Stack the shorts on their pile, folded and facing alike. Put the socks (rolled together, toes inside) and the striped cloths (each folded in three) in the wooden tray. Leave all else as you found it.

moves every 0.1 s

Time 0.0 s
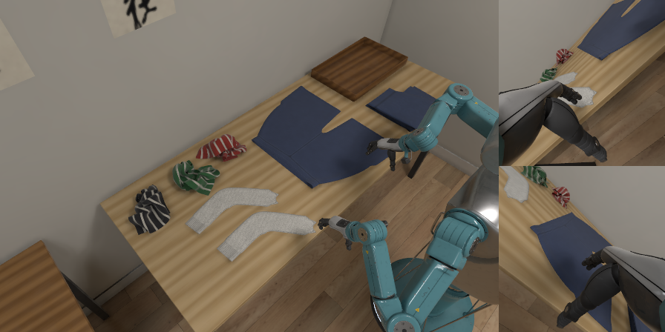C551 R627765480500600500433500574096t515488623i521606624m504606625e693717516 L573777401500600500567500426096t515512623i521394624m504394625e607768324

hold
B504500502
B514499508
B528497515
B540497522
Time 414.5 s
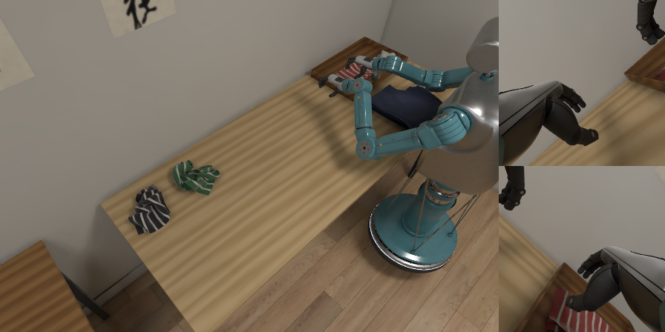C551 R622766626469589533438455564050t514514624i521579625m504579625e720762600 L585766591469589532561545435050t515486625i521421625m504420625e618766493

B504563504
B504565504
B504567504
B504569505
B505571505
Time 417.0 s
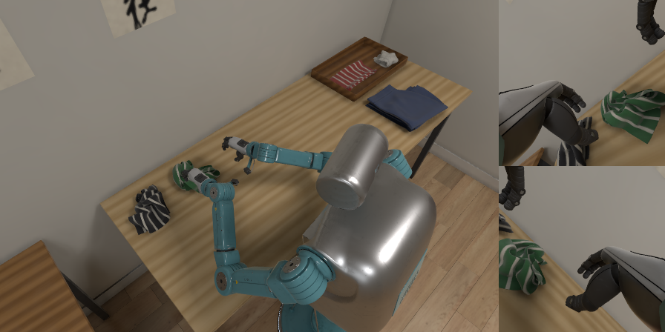C551 R475766490467589530433455559050t514514624i521579625m504579625e573762471 L441766452466589530567545441050t515486625i521421625m504420625e480766355

B503548503
B503545503
B503541503
B503538502
B502534502
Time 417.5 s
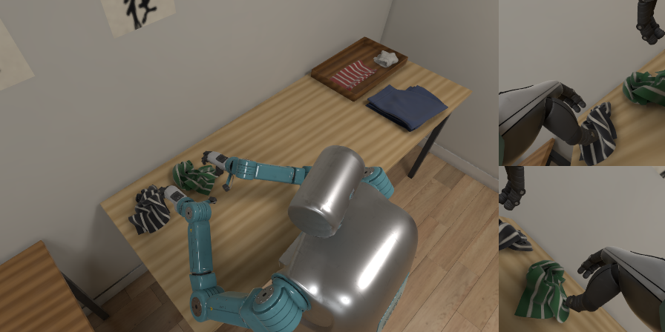C551 R454766469466589530432455558050t514514624i521579625m504579625e555762453 L421766430466589529567545441050t515486625i521421625m504420625e464766336

B502530502
B502526502
B502523501
B501519501
B501514501
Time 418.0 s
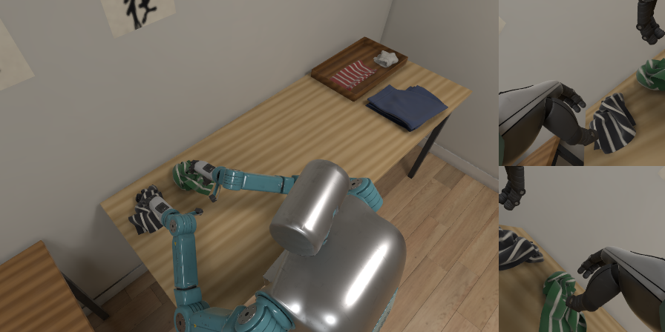C551 R444766458466589530432455558050t514514624i521579625m504579625e544762443 L411766419466589529568545442050t515486625i521421625m504420625e454766326

B500510501
B500506500
hold
hold
R501503509500495497500t501501500i500499500m500499500 L507502506498503499500t500499500i500501500m500501500
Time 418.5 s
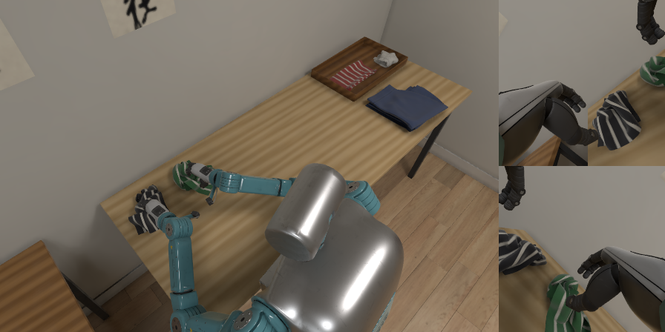C551 R442766456466589530432455558050t514514624i521579625m504579625e542762441 L409766417465589529568545442050t515486625i521421625m504420625e452766323

R501505516500490494500 L514504510497507498500t500498500i500502500m500502500
R501506520500488493500t501505500i500497500m500498500 L517506513496508497500t500495500i500503500
R500506520500487493500t500502500i500498500m500498500 L517506514496508497500t500498500m500502500
R500506520500487493500t500505500i500497500 L517505514496508497500t500496500i500502500
R501506520499488493500t500501500i500499500m500498500 L516505513496508497500t500493499i500505499m500503499
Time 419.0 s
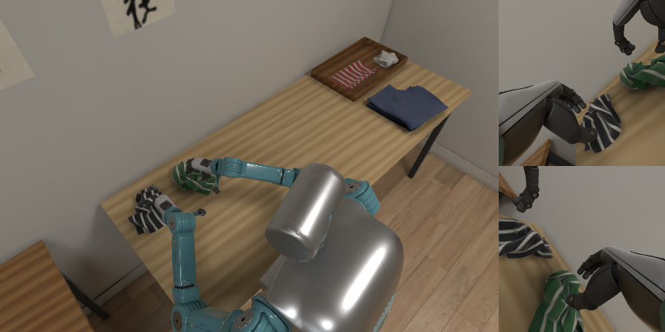C551 R442769465472593524416464542044t515518624i521576625m504577625e546756449 L417769423473593527561538431044t516482625i521424626m504423625e453765328

R501506520499488494500t500503500i500498500 L517505513496508497500t500498500i500502500m500501500
R501506520500487494500t500501500m500498500 L517505513496508497500m500502500e495492507
R501507520500487493500t500504500i500497500 L517506513496508496500e494490507
R501506519500488493500t500501500i500499500m500498500 L516506513496508496500i500501500m500502500e494490507
R501506519500488493500 L517506513496509497500e497492509
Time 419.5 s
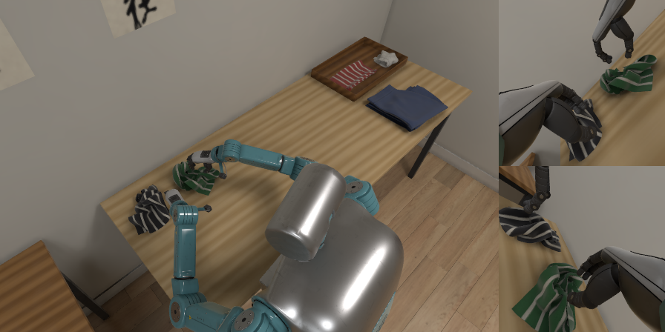C551 R443773476479596518405475521038t515521625i521573625m504574625e546748455 L426772430483596523552528420040t515480625i521426625m504425625e451760332

R501507520500488493500i500499500m500498500 L516505513496508497500t500499500i500502500m500502500e500493510
R500506520499488493500 L517505513496508497500t500496500i500503500m500501500
R500506519500487493500t500501500i500498500m500498500 L517505513496508497500t500498500i500502500m500502500
R501506519500487493500t500504500i500498500 L516506513496508497500t500496500i500502500
R500506518500488494500t500501500i499500500m499500500 L515505513497508497500t499500500i500501500
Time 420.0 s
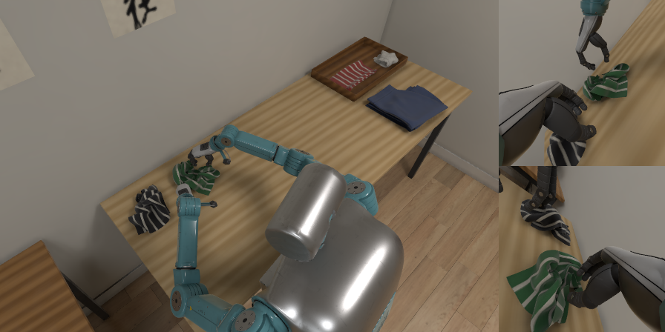C551 R443777486488598514401488499035t515522625i521572625m504572625e539739455 L435775437491598517541520411034t516477625i521429625m504428625e452757338

R500503511i499500500 L510503508498505498500i501500500
Ri500501500 Lt500501500i500499500
Ri501500500
R501501501500500499500m501499500
hold
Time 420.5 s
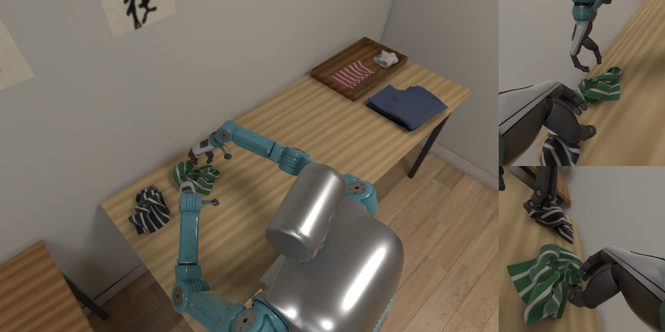C551 R444777489490599513401491493035t515522625i521572625m504572625e535735454 L438776439493598516537517409034t515478625i521428625m504428625e452756340

hold
hold
R499502498503496501500
R498505496506491501500t500501500
R498507496507490501500i500499500
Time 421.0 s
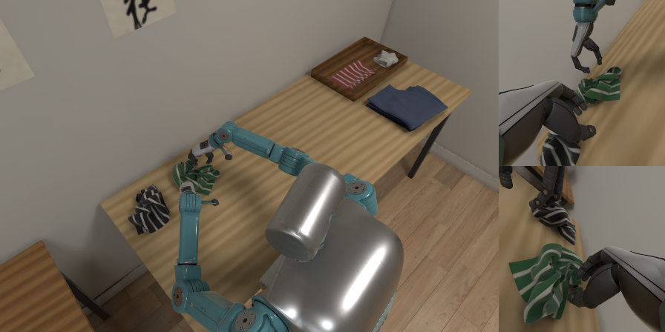C551 R443778488489598516401491487035t515522625i522572625m504571625e535736454 L438776439493598516537517409034t515478625i521428625m504428625e452756340

R498507496507490501500
R498507496507490501500
R498507496507490501500t500501500
R498507495507490501500m500499500
R498507496507490501500
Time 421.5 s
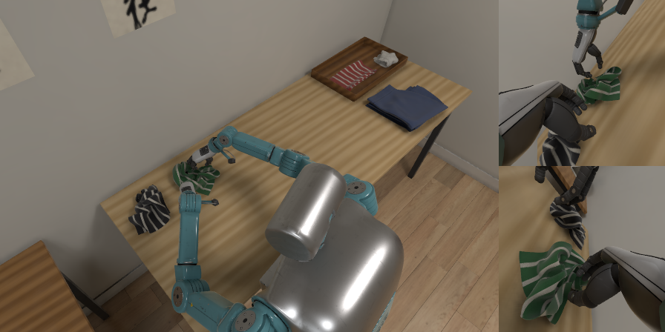C551 R442782486483595526406492468033t516523625i521571625m504571625e536739453 L438776439493598516537517409034t515478625i521428625m504428625e452756340

R498508499
R498510502502498500500
R498511503
R497510503500500500500
R497509504
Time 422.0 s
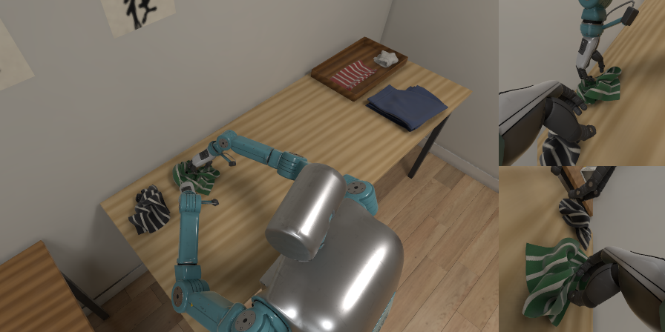C551 R441787487481594529408493462032t516523625i521571625m504570625e533739451 L438776439493598516537517409034t515478625i521428625m504428625e452756340

R498510503
R498511503
R498510503
R499506502
hold
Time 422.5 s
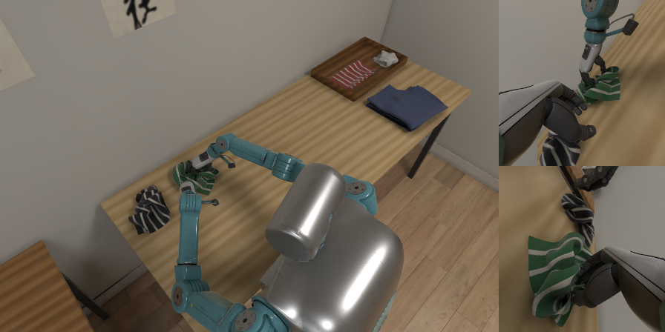C551 R440792488481594529408493462032t516523625i521571625m504570625e529737448 L438776439493598516537517409034t515478625i521428625m504428625e452756340

hold
hold
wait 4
Rt500502500i500499500
Rt500508498i499495499m500498499
Rt500502500i500499500m500499500
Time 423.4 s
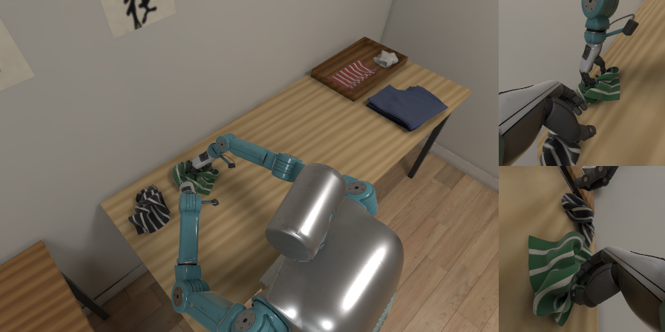C551 R440792489481594529408493462026t516527624i521568625m504569625e529737448 L438776439493598516537517409034t515478625i521428625m504428625e452756340

Rt500507498i500495499m500497499
R501501500t499499501i500500501m500499501
Rt500501500i500499500
Rt500507499i500496499m500498500
Rt500501500i500499500m500499500
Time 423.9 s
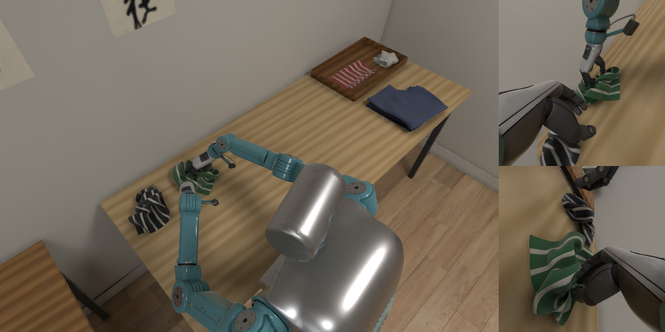C551 R440792489481594529408493462019t515532623i521565625m505567625e529738448 L438776439493598516537517409034t515478625i521428625m504428625e452756340

R500500501t500505499i500496499m500497499
Rt500497501i500501501m500498500
R500500500t500501500i500499500m500499500
Rt501508498i500495499m500497499
Rt500499500i500499500m499500500
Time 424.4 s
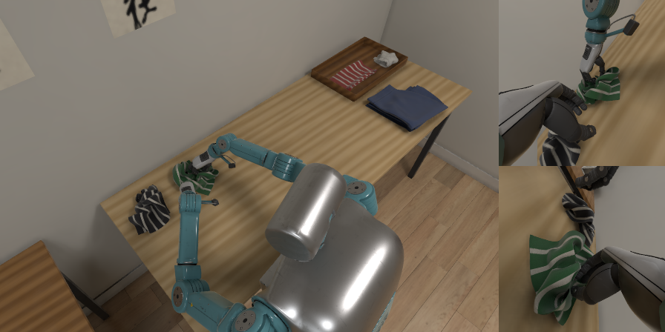C551 R440792489481594529408493462013t516535623i521562624m505564625e529737448 L438776439493598516537517409034t515478625i521428625m504428625e452756340

Rt500504499i500497499m500498499
R501500500t499496502i500501501m500499501
R501501501t500499500m500500501
R501501501t500506498i500496499m500498499
Rt501516495i499489497m500494498
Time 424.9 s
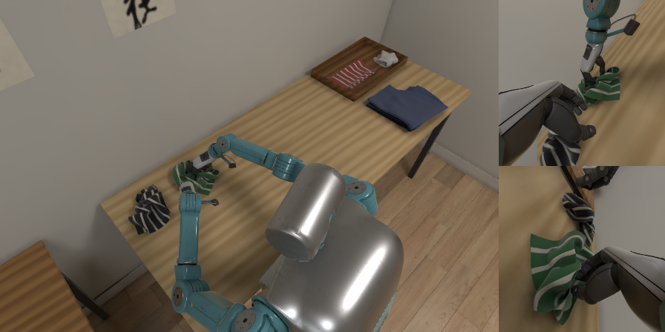C551 R440792489481594529408493462009t516537622i521560624m504563624e529738448 L438776439493598516537517409034t515478625i521428625m504428625e452756340

Rt501514496
Rt501508497i500495498m500497499
Rt501509497i500493498m500497500
Rt501508497
R501500500t501509497m500498500
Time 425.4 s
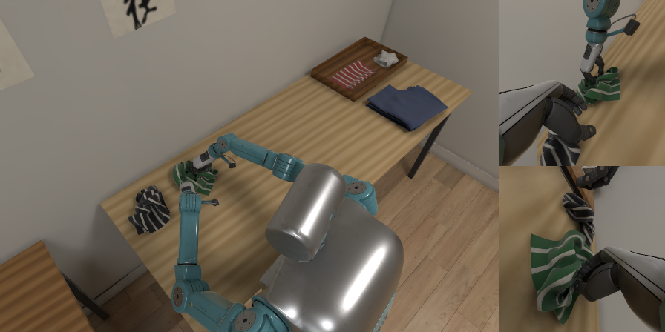C551 R440792489481594529408493462000t516543621i521556624m504557623e530738449 L438776439493598516537517409034t515478625i521428625m504428625e452756340

Rt501510496i499491497m500498499
Rm500498499
Rt501511496
Ri500490496m500498500
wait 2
Rm500498499
Rt501511496
hold
Ri498489496
hold
Rm500498499
